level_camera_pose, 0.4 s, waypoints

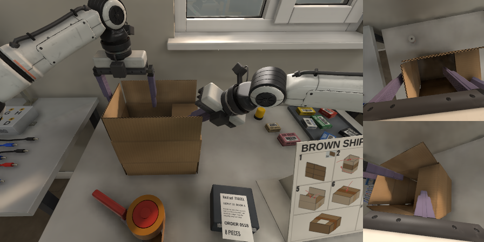R 19 359 385, -57 72 40, 78 62 0, 0. L -160 332 447, 0 100 9, 100 0 -1, 128. Base. Head 0 43. Camera 575, 0 68 73, 100 0 0
R505590346443572540578562500000 L460583362500600509600500499128 B500500500 E500500

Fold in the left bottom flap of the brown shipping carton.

R505590346443572540579562499000 L465575362500594534600500500128
